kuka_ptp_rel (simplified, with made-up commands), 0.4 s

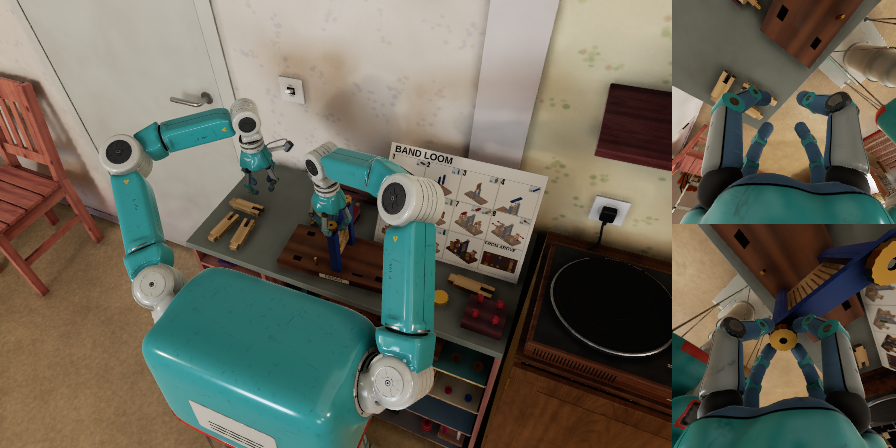R joints 139 23 -110 80 143 -71 148, 420 39 207, 0 0 -100, 13 -99 0, 31, tips 0 -23 122, 22 0 123, 0 21 123, -22 0 123. L joints 120 70 -91 99 -60 93 -46, 452 254 257, 0 0 -100, -14 -99 0, 42, tips 0 27 123, 27 0 123, 0 -28 123, -28 0 123. Torso joints 323. Base. Camera -346 -400 1125, 61 34 -72, 41 -91 -8

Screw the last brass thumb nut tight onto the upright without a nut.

R: PTP_REL {A1 -7.37, A2 1.57, A3 10.32, A4 -0.38, A5 -10.36, A6 -5.70, A7 -44.50}
R: GRIP(35.8)
R: SET_thumb({thumb_x 0.0, thumb_y -1.6, thumb_z 1.1})
R: SET_index({index_x 2.4, index_y 0.0, index_z 0.0})
R: SET_middle({middle_x 0.0, middle_y 2.2, middle_z 0.0})
R: SET_ring({ring_x -2.3, ring_y 0.0, ring_z 0.0})
L: PTP_REL {A1 -0.16, A2 -0.06, A3 -0.07, A4 0.05, A5 -0.08, A6 -0.17, A7 0.01}
L: GRIP(41.9)
SET_torso({t1 1.2})
